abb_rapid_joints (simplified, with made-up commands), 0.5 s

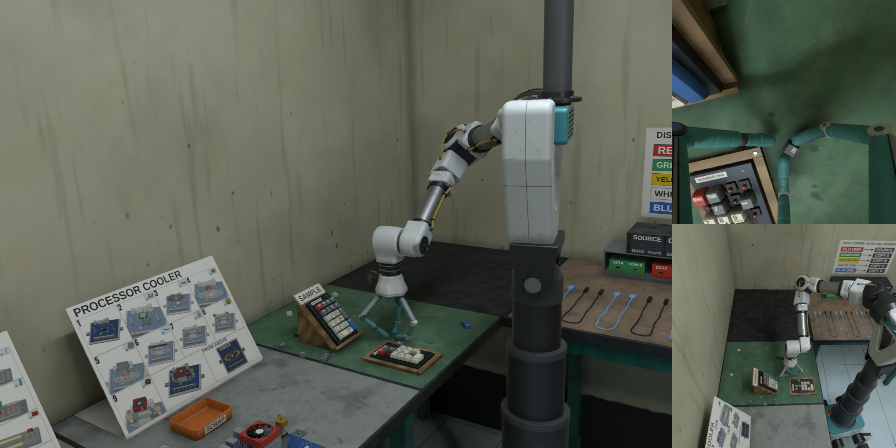R joints 72 51 -124 117 53 -56 -133, 401 -217 -14, 0 0 -100, -82 -57 0, 24, tips 0 -19 167, 16 9 168, -16 9 168. Torso joints 504. Base. Camera -156 1266 724, 42 -88 -24, -91 -42 -6
MoveAbsJ [72.1,50.6,-123.5,117.0,52.7,-56.2,-133.4], v10, fine, tool0;
g_MoveTo 24.3;
Set_thumb [0.0,-18.9,167.4];
Set_index [16.0,9.0,167.8];
Set_middle [-15.9,9.1,167.9];
Set_torso [503.5];
Set_base [0.0,0.0,0.0];

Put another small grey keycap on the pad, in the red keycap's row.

MoveAbsJ [72.1,50.5,-123.6,116.9,52.8,-56.1,-133.6], v10, fine, tool0;
g_MoveTo 12.7;
Set_thumb [0.0,-9.0,167.3];
Set_index [12.7,7.2,167.0];
Set_middle [-13.1,7.0,167.1];
